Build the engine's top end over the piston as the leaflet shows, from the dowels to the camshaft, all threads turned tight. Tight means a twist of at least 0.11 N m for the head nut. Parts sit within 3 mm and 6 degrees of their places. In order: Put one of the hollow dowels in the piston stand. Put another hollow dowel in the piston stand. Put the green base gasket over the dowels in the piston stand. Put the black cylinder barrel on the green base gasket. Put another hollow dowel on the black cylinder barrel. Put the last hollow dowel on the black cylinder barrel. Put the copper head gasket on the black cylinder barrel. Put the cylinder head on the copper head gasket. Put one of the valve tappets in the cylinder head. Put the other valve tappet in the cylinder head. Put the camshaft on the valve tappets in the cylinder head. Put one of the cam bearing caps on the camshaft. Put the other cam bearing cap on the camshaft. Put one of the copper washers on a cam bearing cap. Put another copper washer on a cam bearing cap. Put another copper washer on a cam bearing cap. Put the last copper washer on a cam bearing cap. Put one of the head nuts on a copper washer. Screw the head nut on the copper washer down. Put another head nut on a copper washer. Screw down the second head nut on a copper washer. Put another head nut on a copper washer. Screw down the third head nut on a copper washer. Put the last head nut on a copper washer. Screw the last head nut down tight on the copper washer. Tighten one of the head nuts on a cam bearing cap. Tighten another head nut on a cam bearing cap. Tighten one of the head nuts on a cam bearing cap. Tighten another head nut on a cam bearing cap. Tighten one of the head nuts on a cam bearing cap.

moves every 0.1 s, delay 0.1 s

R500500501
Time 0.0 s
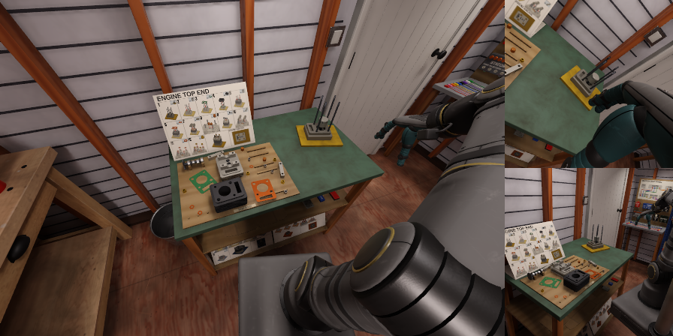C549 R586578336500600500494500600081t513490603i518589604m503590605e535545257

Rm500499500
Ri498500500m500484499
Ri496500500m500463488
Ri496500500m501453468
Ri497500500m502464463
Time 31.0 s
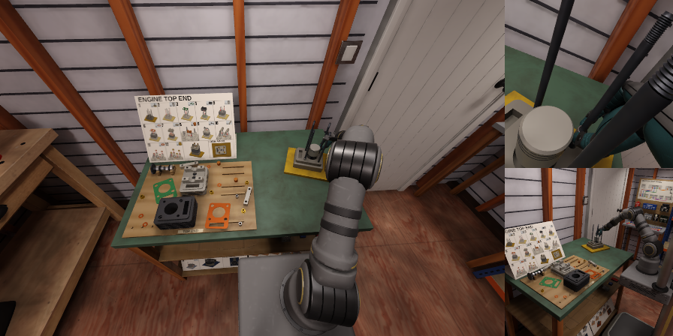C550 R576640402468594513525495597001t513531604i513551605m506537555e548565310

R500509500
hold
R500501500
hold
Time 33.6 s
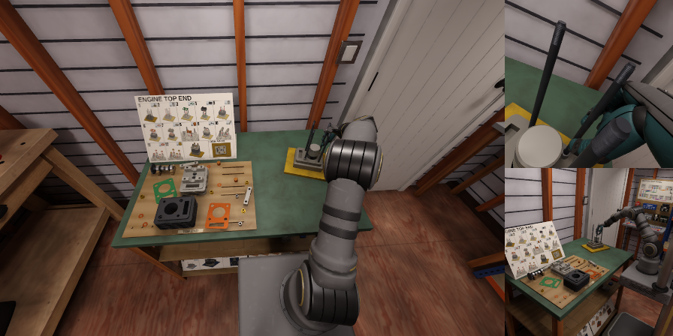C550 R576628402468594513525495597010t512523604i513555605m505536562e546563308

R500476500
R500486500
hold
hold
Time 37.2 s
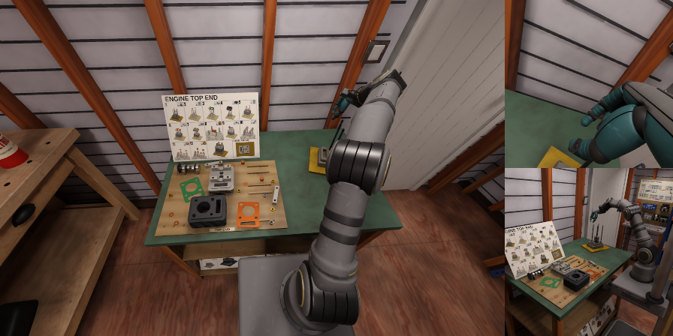C549 R574598401468594513525495597010t512523604i513556605m505536562e542561303

B501546500
B500534500
B500520500
hold
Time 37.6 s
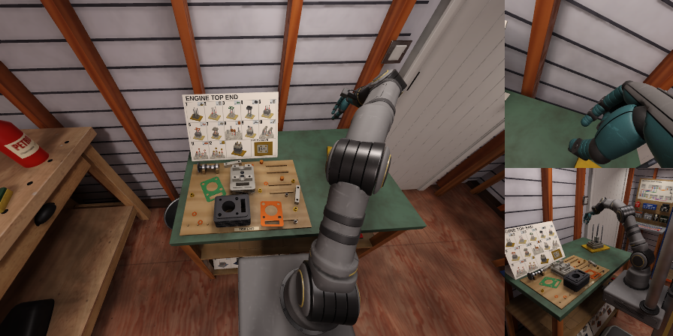C549 R574597400469594513525495597010t512523604i513555605m505536562e543560302

hold
hold
hold
hold
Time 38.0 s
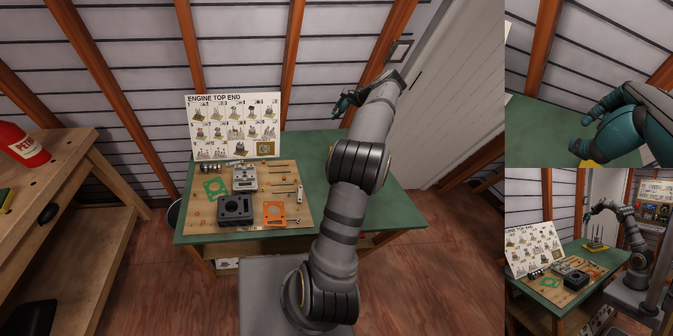C549 R576597398469594514528495596010t512523604i513556605m505536562e541559301

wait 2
Ri499501500
Rt500493501i499509501
Rt500482502i499520502
Rt501474500i500527499
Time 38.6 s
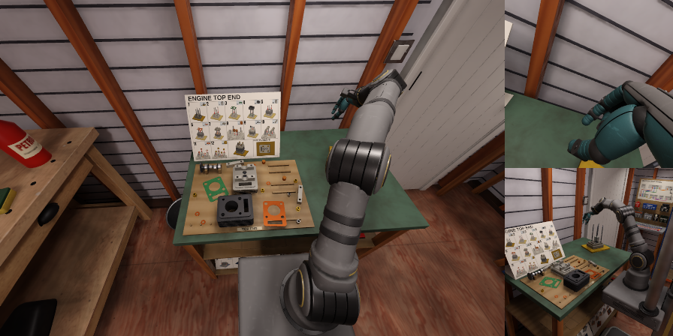C549 R576597398469594514528495596016t512520605i512561606m505536562e541559301

Rt501474498i501524497
Rt501482497
Rt500490498
hold
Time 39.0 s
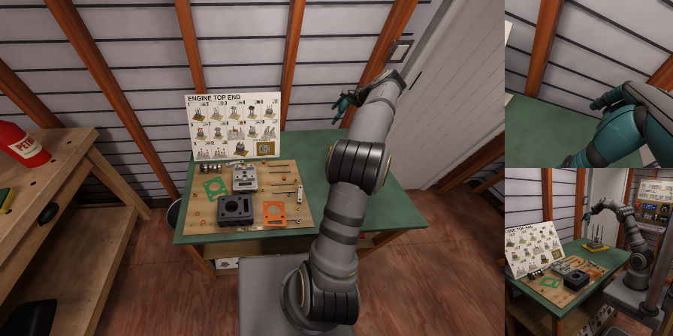C549 R576597398469594514528495596057t513492604i513587605m505536562e541559301

hold
hold
R490503498500494499500t500505501i500495501
R479508495500488498500t500509500i500490497
R464514491499479497500t500512496i500488493
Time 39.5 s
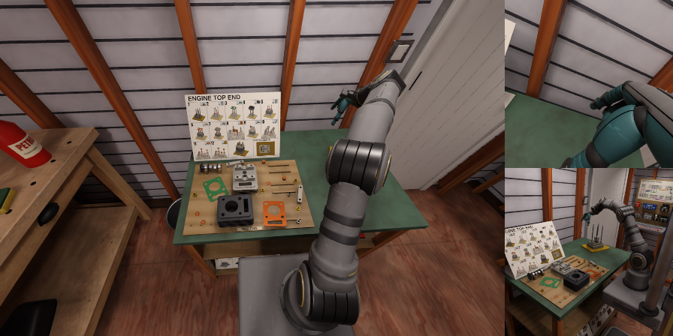C549 R574597398469594513524495597056t513492604i513585605m505536562e541559301

R454518488499473496500t500513489i500490488
R442522486499466495500t500512487i500491488
R435524484500462494500t500511490i500490493
R430526483501460494500t501511495i501490497
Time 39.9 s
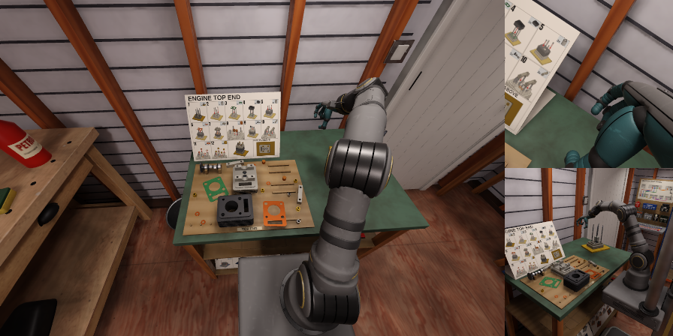C549 R557604394471596502491496599031t513509593i513569593m505536562e539557299

R429527482502459494500t501508499i501496500
R429527482502459495500t500503499i501494498m500500499
R430527482502459495500t500499500i500498500m500501500
R430527482503459496500t500501500i500497500
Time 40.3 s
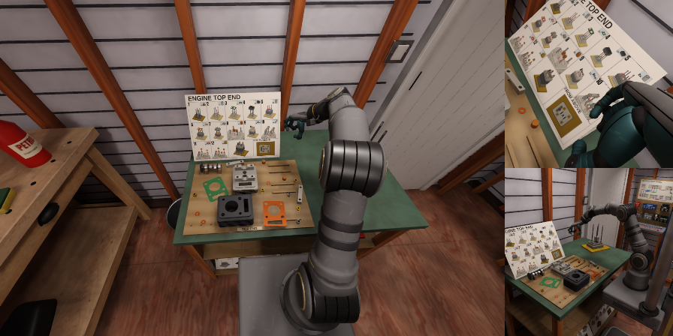C549 R532614388481598492444496583019t514517591i514561591m505536562e536556298

R430527481504459496500t500502500
R430527481505459497500e481509512
R430527481505460497500t500506498i501493497m500500498e479512514
R430527481505460498500t500501500i500500501m500499500
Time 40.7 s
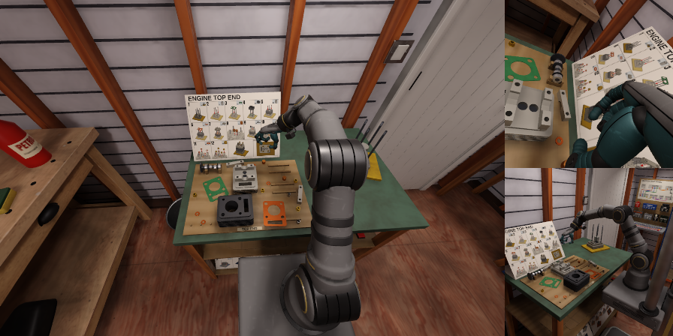C549 R508623382491599489411497546017t514519590i514559591m505537562e531559301

R430527481506460498500i499502501m500500501
R430527480506459499500i499503501m500500501
R432527480506460500500
R438526482505464501500
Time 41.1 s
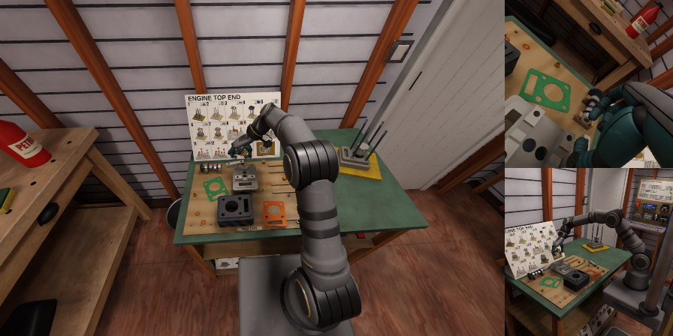C549 R483633376498600494400498498016t514520590i514559592m505537562e523564307

R447526485505469501500
R460531489504476501500
R472536492503483501500
R484535495501491501500
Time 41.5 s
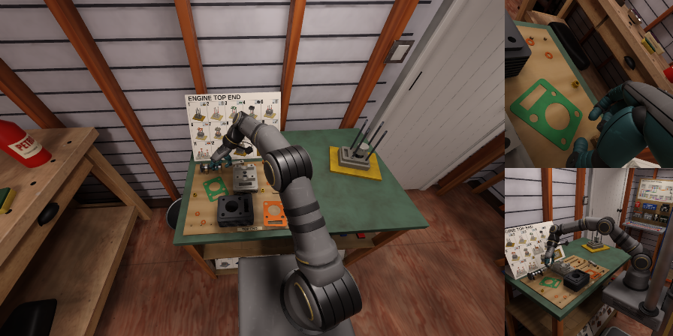C549 R471644373499600499409499460016t514519590i514559591m505537562e522575317

R493527498501496501500
R498516499
hold
hold
